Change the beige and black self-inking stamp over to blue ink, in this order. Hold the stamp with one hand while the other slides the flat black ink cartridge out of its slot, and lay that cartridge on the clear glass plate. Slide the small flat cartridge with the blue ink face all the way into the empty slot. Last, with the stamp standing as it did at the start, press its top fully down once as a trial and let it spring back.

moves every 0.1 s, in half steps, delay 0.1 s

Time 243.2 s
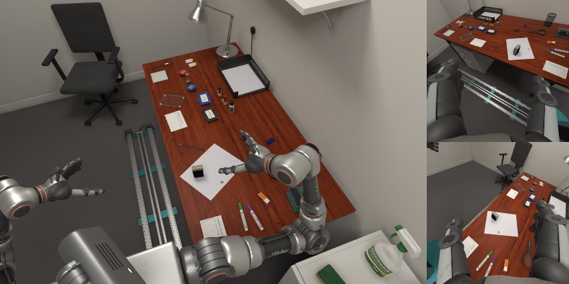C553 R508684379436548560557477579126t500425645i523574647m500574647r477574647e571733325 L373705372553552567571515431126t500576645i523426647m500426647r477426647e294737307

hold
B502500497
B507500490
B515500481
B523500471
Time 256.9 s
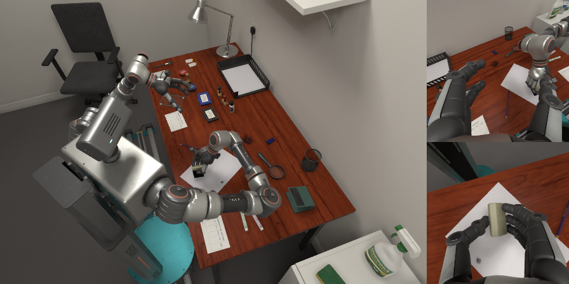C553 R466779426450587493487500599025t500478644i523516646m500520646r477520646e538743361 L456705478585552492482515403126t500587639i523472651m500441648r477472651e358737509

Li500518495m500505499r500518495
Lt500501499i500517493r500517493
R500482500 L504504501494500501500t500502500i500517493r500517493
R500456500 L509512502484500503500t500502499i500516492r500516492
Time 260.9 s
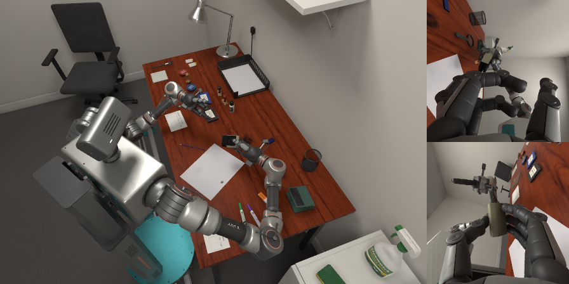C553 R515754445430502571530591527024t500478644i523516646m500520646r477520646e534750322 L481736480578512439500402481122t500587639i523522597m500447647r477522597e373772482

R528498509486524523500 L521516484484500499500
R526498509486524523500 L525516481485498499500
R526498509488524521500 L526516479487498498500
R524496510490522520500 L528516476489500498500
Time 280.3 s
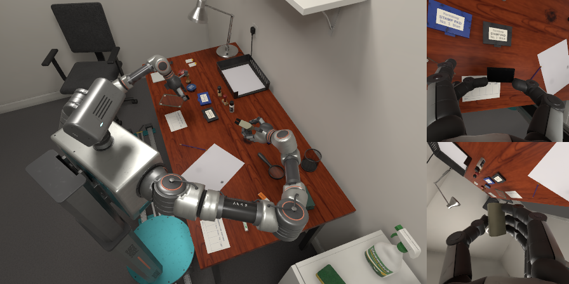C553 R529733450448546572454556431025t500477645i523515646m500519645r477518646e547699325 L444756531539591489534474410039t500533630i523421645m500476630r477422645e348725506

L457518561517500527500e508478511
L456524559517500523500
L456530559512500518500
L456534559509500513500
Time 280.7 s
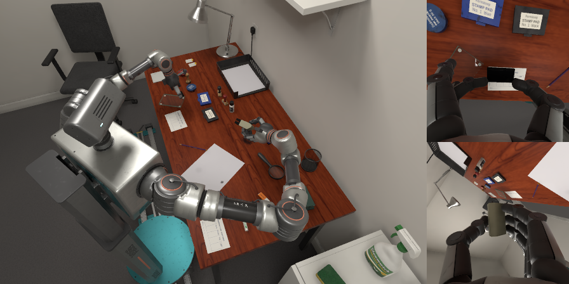C553 R529733450448546572454556431025t500477645i523515646m500519645r477519646e547699325 L434761545520598500536493407039t500533630i523421645m500476630r477422645e349720509

L458542559508500509500
L458548559
L458550557
L458550557
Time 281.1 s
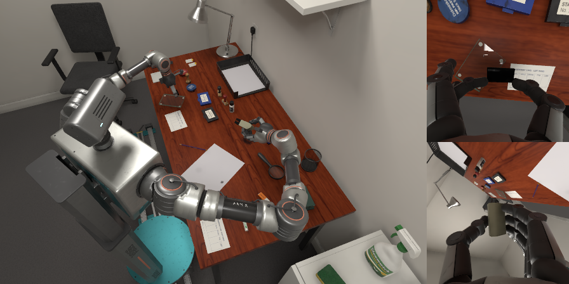C553 R529733450448546572454556431025t500477645i523515646m500519645r477519646e547699325 L425769558513599505537500407039t500533630i523421645m500476630r477422645e348719509

L461546552
L476528533
L492510512
hold
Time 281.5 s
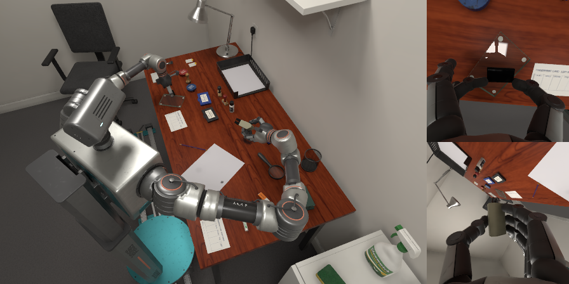C553 R529733450448546572454556431025t500477645i523515646m500519645r477519646e547699325 L417779568513599505537500407039t500533630i523421645m500476630r477422645e348720509

hold
hold
L500522500
L500542498
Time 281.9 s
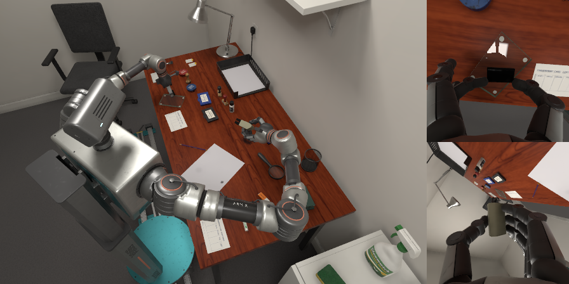C553 R529733450448546572454556431025t500477645i523515646m500519645r477519646e547699325 L417779568513599505537500407039t500533630i523421645m500476630r477422645e348720509

L500550498
L500546498500498502500
L500536498
L500524500500500500500
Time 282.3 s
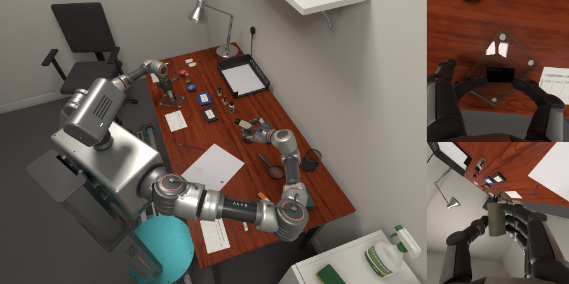C553 R529733450448546572454556431025t500477645i523515646m500519645r477519646e547699325 L417788568512599505537500407039t500533630i523421645m500476630r477422645e350723508

L500516500
L500512498
L500510498
hold
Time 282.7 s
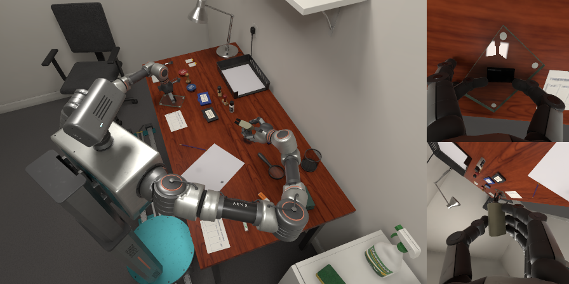C553 R529733450448546572454556431025t500477645i523515646m500519645r477519646e547699325 L417792568512599506537501407039t500533630i523421645m500476630r477419643e351724507

L498502500
hold
Lt500490496i500501500m500515493
Lt500496499m500506498r500501501
Lt500501501i500499500m500499500r500499500
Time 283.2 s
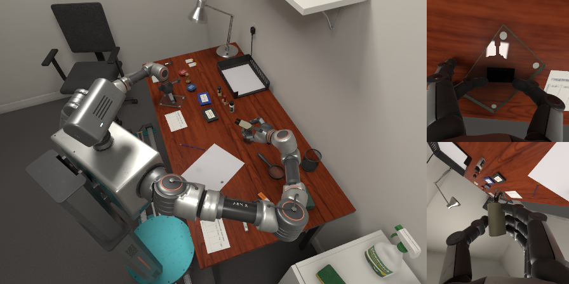C553 R529733450448546572454556431025t500477645i523515646m500519645r477519646e547699325 L417793568512599506537501407039t500533630i523421645m500476630r477418643e351724507

Lt500501502i500499500r500501500
Lt500502504m500497500r500501500
Rt500529487m500485494 Lt500503504m500497500r500501500
hold
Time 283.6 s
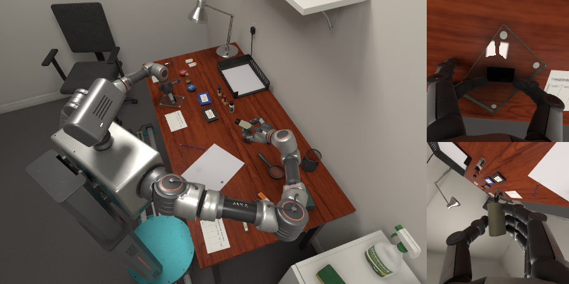C553 R529733450448546572454556431025t500477645i523515646m500519645r477519646e547699325 L417793568512599505537500407041t500534632i523421645m500475630r477417642e351724507

Lt500501500r500501501
Lt500498497r500502501
Lt500498498
Lt500498497
Lt500498497r500502501
Lt500498497
Lr500503502
hold
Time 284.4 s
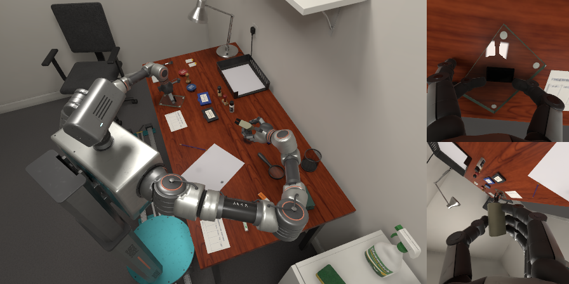C553 R529733450448546572454556431025t500477645i523515646m500519645r477519646e547699325 L417793568512599505537500407042t500533630i523421645m500473630r477417642e351724507

hold
hold
hold
hold
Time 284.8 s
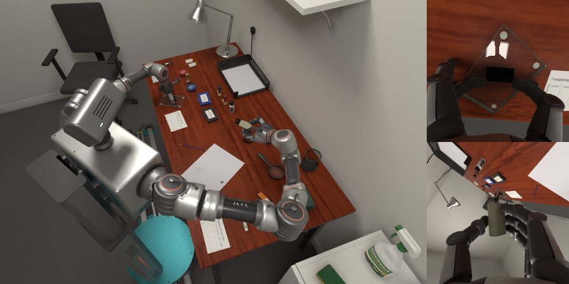C553 R529733450448546572454556431025t500477645i523515646m500519645r477519646e547699325 L417793568512599505537500407041t500532629i523421645m500473630r477417643e351724507

hold
L500484500t500499500m500501500r500503501
L500464500t500503504i500495497m500494502r500499499
L502444500t500505505i500486492m500491505r500489493e491486506
L502430500i500484490r500484490
L500418500i500487491r500484490
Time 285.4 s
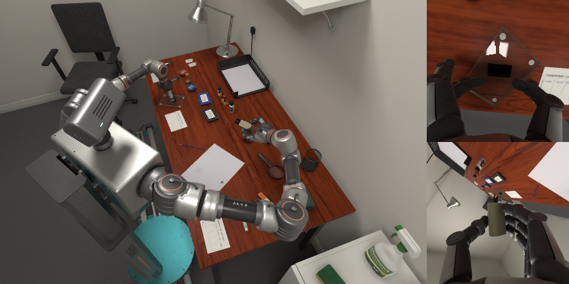C553 R529733450448546572454556431025t500477645i523515646m500519645r477519646e547699325 L417786568512599505537500407047t500534632i523417642m500469632r477417642e349722508

L500410500i500489492r500488491
L502404500i500492494m500499501r500493494
L500408500r500497497
L500442500i500497497r500498498
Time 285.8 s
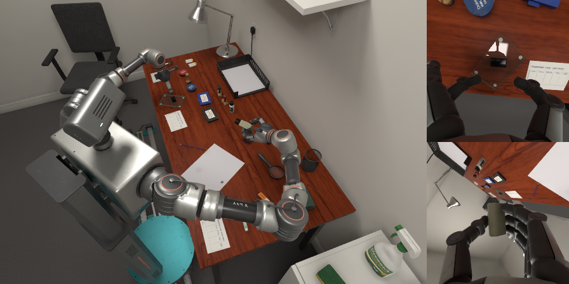C553 R529733450448546572454556431025t500477645i523515646m500519645r477519646e547699325 L417766568512599506537501407055t500537634i523401632m500464635r477401632e347715511

Lr500498498
hold
hold
L500500500r500494495
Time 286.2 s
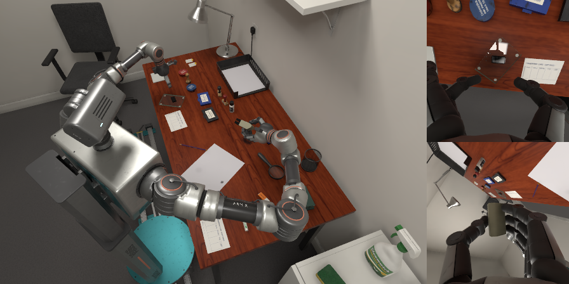C553 R529733450448546572454556431025t500477645i523515646m500519645r477519646e547699325 L417759568512599505537500407056t500537634i523398629m500464636r477403634e347712512

hold
B500500498
B500500491
Lr500499499 B500500481
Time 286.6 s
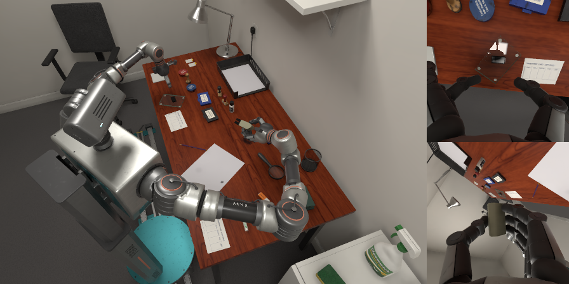C553 R530733450448546572454556431025t500477645i523515646m500519645r477519646e547699325 L417759568512599505537500407056t500537634i523398629m500464636r477398630e347712512

B500500470
B500500461
B500500452
B500500445
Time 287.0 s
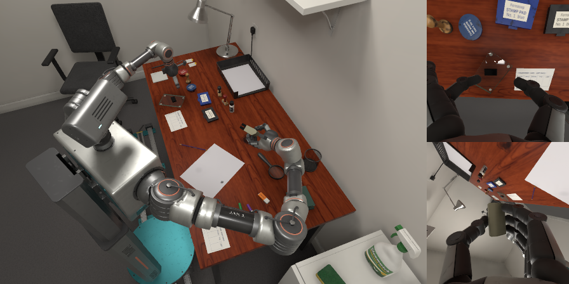C553 R536733438454546576448556435025t500477645i523515646m500519645r477519646e543699312 L434759565513599504529500404056t500537634i523398629m500464636r477397629e359712515

B500500438
B500500432
B500500426
B500500423
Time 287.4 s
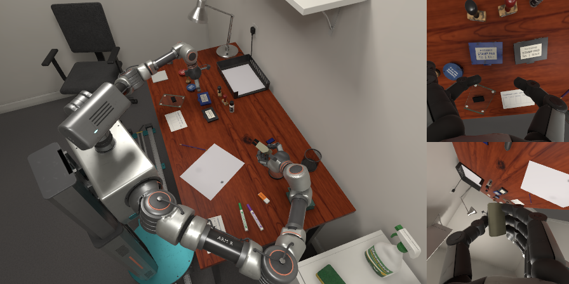C553 R546733411469546583437556446025t500477645i523515646m500519645r477519646e530699286 L469759555513599501511500401056t500537634i523398629m500464636r477397629e387712519

B500500421
B500500420
B500500420
B500500422
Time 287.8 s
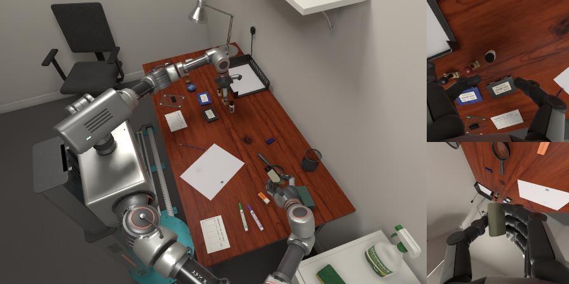C553 R552733373490546588426556463025t500477645i523515646m500519645r477519646e506699256 L512759531513599498487500401056t500537634i523398629m500464636r477397629e423712516

B500500425
B500500429
B500500435
B500500441
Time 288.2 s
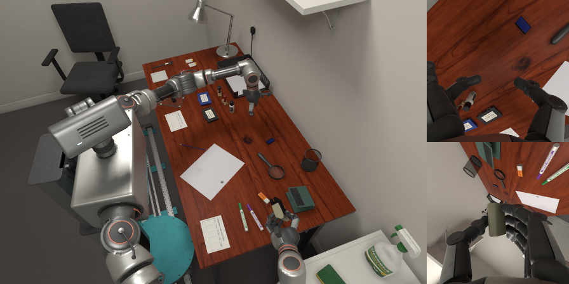C553 R549733337510546588420556481025t500477645i523515646m500519645r477519646e478699233 L546759500512599495465500406056t500537634i523398629m500464636r477397629e456712506

B500500449
B500500457
B500500466
B500500475
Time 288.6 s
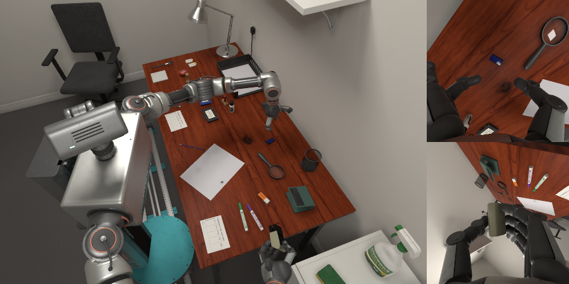C553 R542733313524545586418556494025t500477645i523515646m500519645r477519646e455699222 L565759474511599494450500413056t500537634i523398629m500464636r477397629e477712494

B500500486
hold
hold
hold
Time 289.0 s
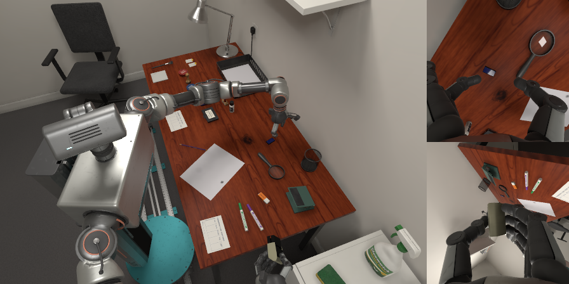C553 R539733305529545584417556498025t500477645i523515646m500519645r477519646e448699219 L570759466511599493446500416056t500537634i523398629m500464636r477397629e483712490

hold
hold
L498504504499486502500
L498510510500470504500
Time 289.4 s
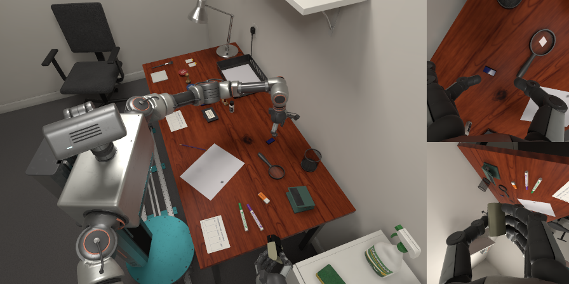C553 R539733306528546584417556498025t500477645i523515646m500519645r477519646e448699219 L570759466511599493446500416056t500537634i523398629m500464636r477397629e483712490

L499512513500464504500
L499510511500466504500
L498510510500466504500
L498510510500466504500
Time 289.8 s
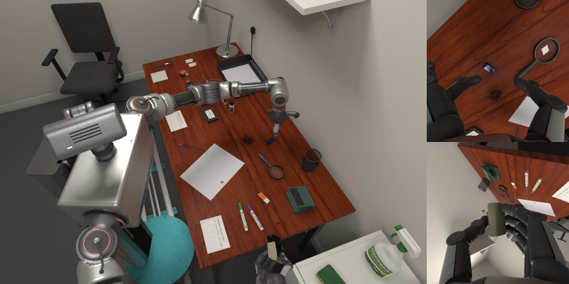C553 R539733306528546584417556498025t500477645i523515646m500519645r477519646e448699219 L569761468510599495468499405056t500537634i523398629m500464636r477397629e483713490

L498512510500466504500
Rt500529486m500485495r500485495 L498512510500464504500
L499512511500464504500
L499510511500466504500
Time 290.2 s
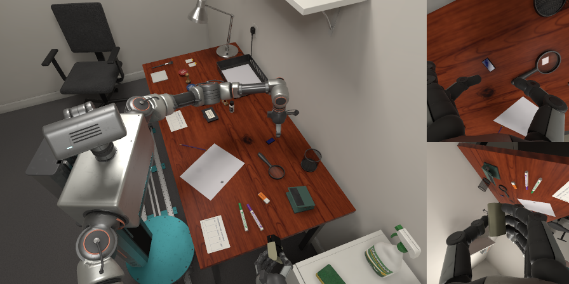C553 R539733306528546584417556498025t500477645i523515646m500519646r477519646e448699219 L569764471507600497494498400056t500537634i523398629m500464636r477397629e483713489

L498510510501466503500
L497510512501466503500
L499512513500466504500
L499512511500466504500
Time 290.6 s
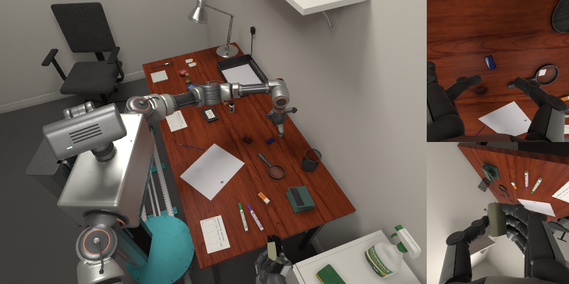C553 R539733306528546584417556498024t500478644i523516646m500520646r477520646e448699219 L568766473505600499520498402056t500537634i523398629m500464636r477397629e484714489

Rr500483494 L498514510500468504500
L497518512500468504500
L499524513500472504500
L498534514501478503500
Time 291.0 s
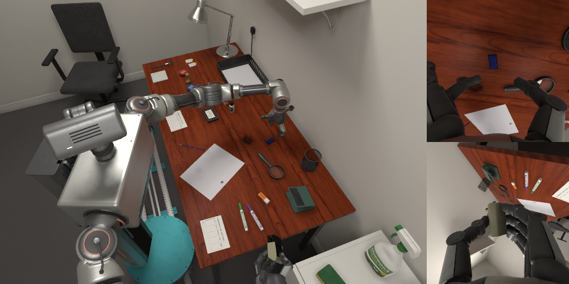C553 R539733306528546584417556498024t500478644i523516646m500520646r477520646e448699219 L568769476501600500544499410056t500537634i523398629m500464636r477397629e485714487

L497550516502484501500
L497558516500490500500
L498538510
L498514504
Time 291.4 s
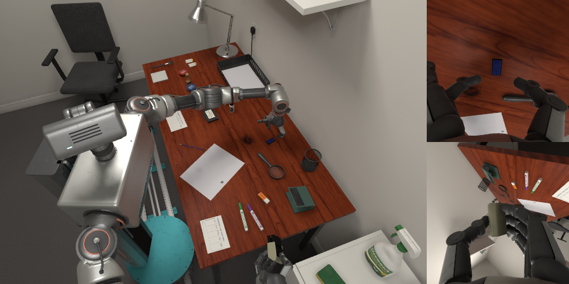C553 R539733306528546584417556498024t500478644i523516646m500520646r477520646e448699219 L567779479500600500556500417056t500537634i523398629m500464636r477397629e484717486

hold
hold
L500498500500528500500
L502500501500560500500
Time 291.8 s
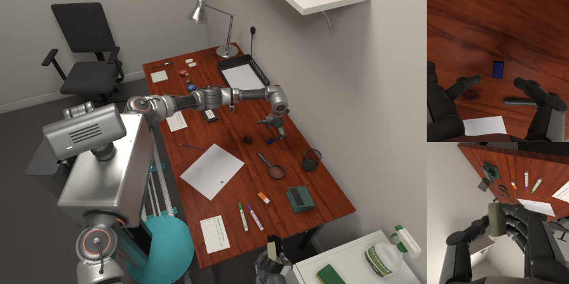C553 R539733306528546584417556498024t500478644i523516646m500520646r477520646e448699219 L567781479500600500556500417056t500537634i523398629m500464636r477397629e484718486

L502500501500580500500e503500497
L500500500500590500500
L498500499500594500500
L500500500500596500500
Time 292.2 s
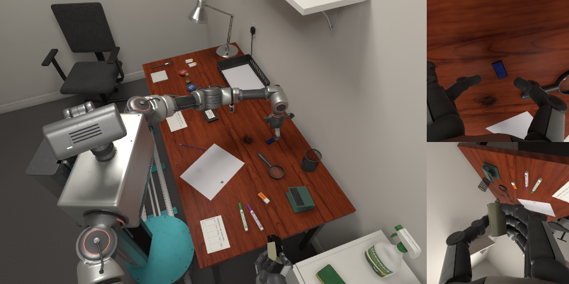C553 R539733306528546584417556498024t500478644i523516646m500520646r477520646e448699219 L567781479500600500504500400056t500537634i523398629m500464636r477397629e484717486

Rt500527488i500485494m500483494 L500500500500594500500
L500498500500590500500
L500498500500578500500
L500500500500562500500
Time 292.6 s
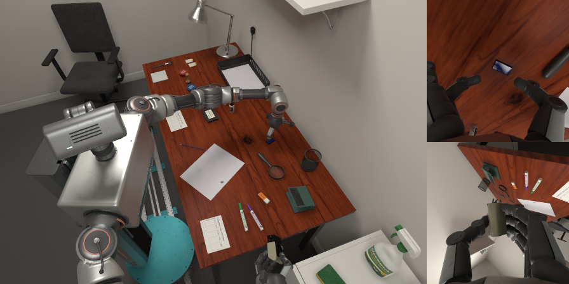C553 R539733306528546584417556498024t500478644i523516646m500520646r477520646e448699219 L567781479500600500438500422056t500537634i523398629m500464636r477397629e485716486

L500500500500536500500
L500500500
L500500500500502500500
hold
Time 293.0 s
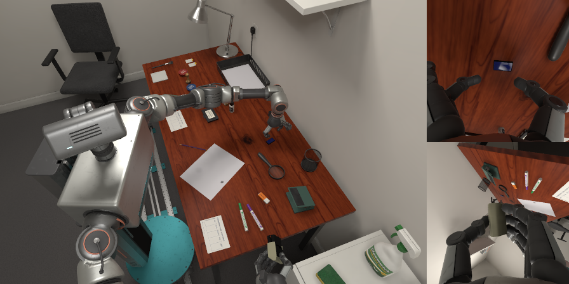C553 R539733306528546584417556498024t500478644i523516646m500520646r477520646e448699219 L567781479500600500418500443056t500537634i523398629m500464636r477397629e485715487

hold
L498520495t500499497m500502497
L496538489t500497499i500501501m500506499r500501501
L494544489t500499499i500499500m500502498r500500499
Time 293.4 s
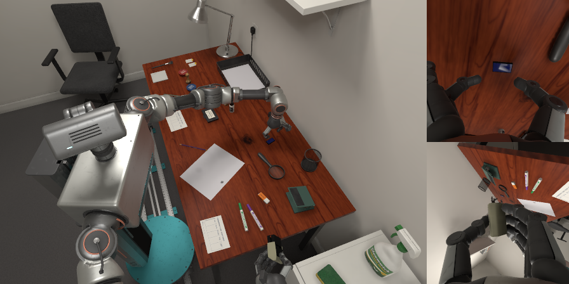C553 R539733306528546584417556498024t500478644i523516646m500520646r477520646e448699219 L567784478500600500417500444054t500537633i523398629m500465635r477397629e485716486

L495540491t500497500i500501501m500506499r500501501
L497536492497500501500t500493499i500504504m500511497r500504503
L498530495t500500501i500501500m500500499r500499500
L499524497500500500500t500502500i500499499m500495500
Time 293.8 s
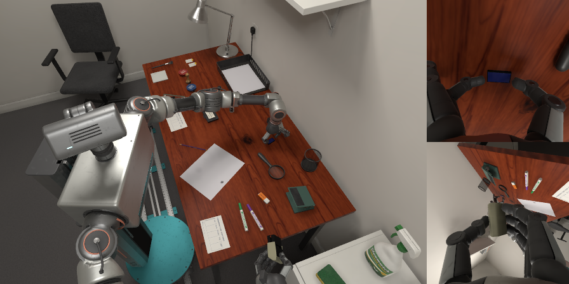C553 R539733306528546584417556498024t500478644i523516646m500520646r477520646e448699219 L566792476499600499417499444042t500532632i523399631m500473633r477399631e485719484

L498520499t500504500
L500512500
hold
hold
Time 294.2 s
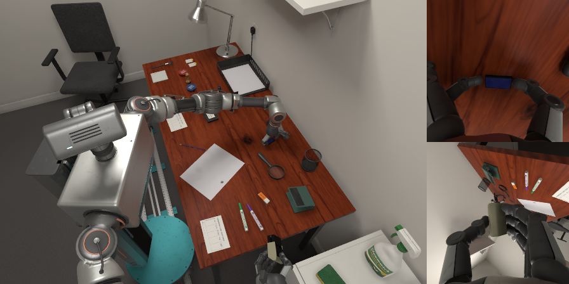C553 R539733306528546584417556498024t500478644i523516646m500520646r477520646e448699219 L566796476499600500417499444051t500535632i523397629m500466633r477398630e485721482

hold
Lt500495497m500505497
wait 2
Rm500483493r500482493 Lm500504500
Lm500505500
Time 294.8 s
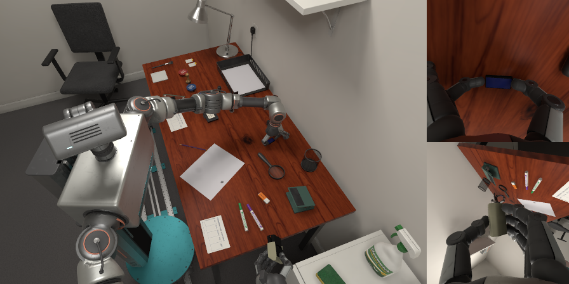C553 R539733306528546584417556498024t500478644i523516646m500520646r477520646e448699219 L566796476500600500417499444043t500531629i523397629m500471630r477398629e485721482

Lt500499500m500505500
Lt500496500m500502500
Lt500493498i500502502m500507497r500502502
Lt500492498i500505504r500505504
Li500506505m500509497r500506505
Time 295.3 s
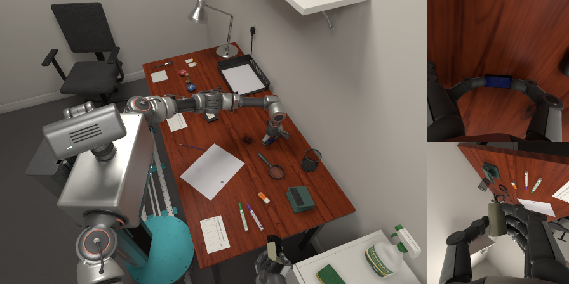C553 R539733306528546584417556498024t500478644i523516646m500520646r477519646e448699219 L566795476500600500417499444040t500530629i523398629m500473631r477398629e485721483

Lt500492497i500506505m500510496
Li500506504m500511496r500506504
Lt500491497i500506505m500512495r500506504
Li500507505m500513495r500506504
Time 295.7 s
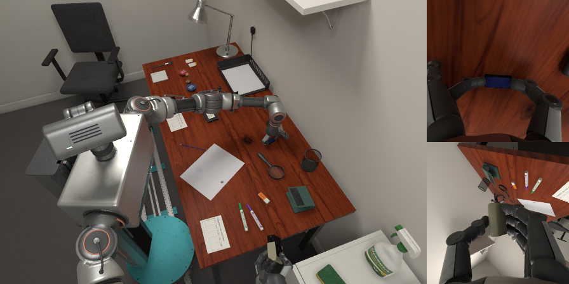C553 R539733306528546584417556498024t500478644i523516646m500520646r477519646e448699219 L566795476500600500417499444040t500530629i523404635m500473631r477404635e485721483

Lt500490496i500506504r500506504
L500498500i500504502m500514494
L500490500t500489496i500504502m500515494r500506503
L500478500t500489495i500505503m500516493r500505503
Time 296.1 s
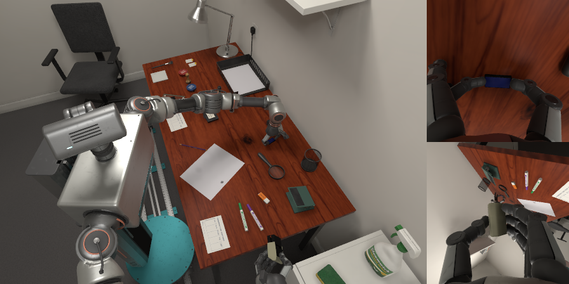C553 R539733306528546584417556498024t500478644i523516646m500520646r477519646e448699219 L566795476500600500417500444039t500530630i523410638m500473631r477410638e485721483

L500464500
L499448502t500488495i500504503m500518492r500503502e496488514
L500432500
L500422500t500487494i500504502m500519491r500504502
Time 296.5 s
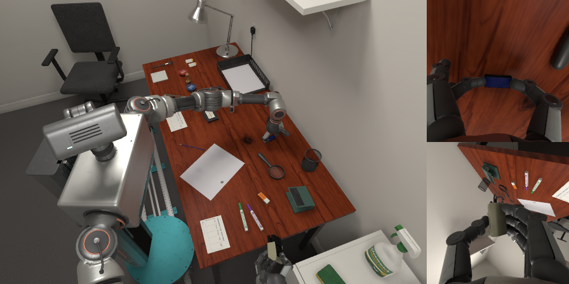C553 R539733306528546584417556498024t500478644i523516646m500520646r477519646e448699219 L566788477500600500417500444039t500530630i523414641m500472631r477414641e484719485

L502416501
L500434500t500486493m500521490r500504502
L500468500t500485493i500503501
hold
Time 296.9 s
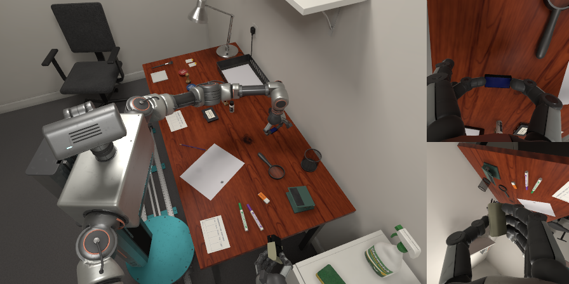C553 R539733306528546584417556498024t500478644i523516646m500520646r477519646e448699219 L566771476500600500417500444039t500530630i523418643m500472631r477418643e484713489

Li500503501m500522490r500503501
hold
hold
R504500524500496500500t500526489 L496486480487494500500t500483492m500525488
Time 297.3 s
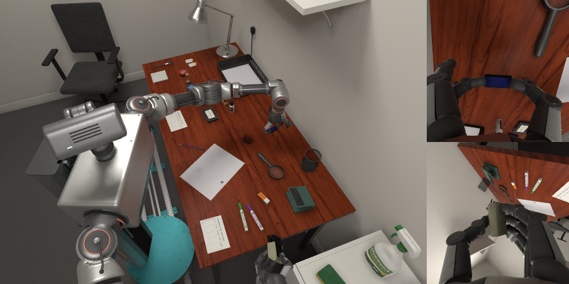C553 R539733306528546584417556498024t500478644i523516646m500520646r477519646e448699219 L566771477499600500417499444039t500530630i523421644m500472631r477422644e484712489

R510500551500490500500 L493472464471490500500t500482491m500526486
R514500561500488500500 L492466459465488499500m500527486r500499500
R512500560500490500500 L493466457465488499500t500481490i500499500m500528485
R511498558500490500500 L490466456467488500500
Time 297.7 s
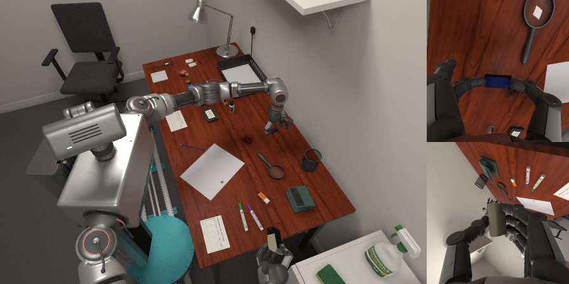C553 R541733314523546586418556493024t500478644i523516646m500520646r477519646e454701223 L565766470500599483421490439039t500529630i523422644m500472631r477422645e482713490

R511498558500488500500t500525490m500484494r500483493 L490466456467488500500t500480490m500529484
R513500559500488500500 L492466456465488499500i500501501r500501500
R512500560500490500500 L493468457465486499500
R512500560501490498500 L492468456465488499500
